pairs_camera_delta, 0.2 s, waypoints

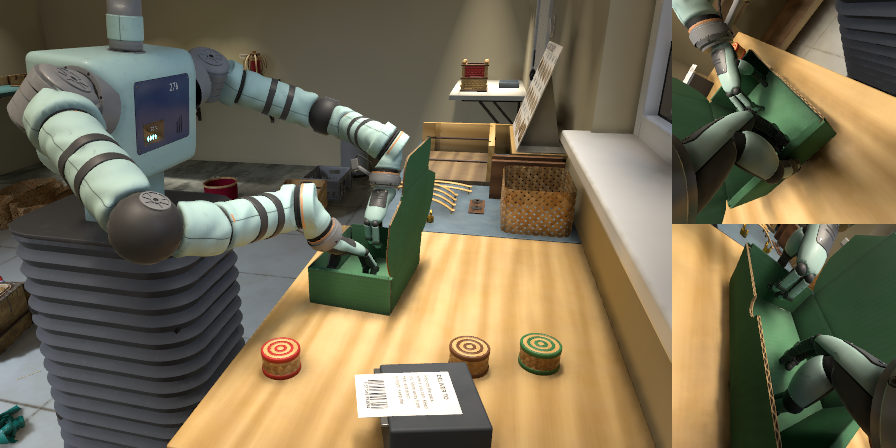R 27 115 1013, 3 93 36, 91 -17 37, 48, tips 13 9 104, 18 70 105, 4 70 105. L 86 35 1136, 12 80 58, 31 -59 75, 9, tips 13 -25 103, 18 -45 103, 4 -48 103. Base. Camera 1279, -2 -94 -35

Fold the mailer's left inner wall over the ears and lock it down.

R: position x=+1 y=+8 z=+2 rotation rx=+0.0 ry=+0.2 rz=-0.5 grip=-1 thumb thumb_x=-2 thumb_y=+1 thumb_z=+1 index index_x=+1 index_y=+1 index_z=+0 middle middle_x=+0 middle_y=+1 middle_z=+0 | L: position x=+2 y=+10 z=+6 rotation rx=+4.0 ry=+0.2 rz=-0.7 grip=-9 thumb thumb_x=+2 thumb_y=-14 thumb_z=-5 index index_x=+0 index_y=+3 index_z=-1 middle middle_x=+0 middle_y=+4 middle_z=-1 | base forward=+0 left=+0 turn_left=+0.0
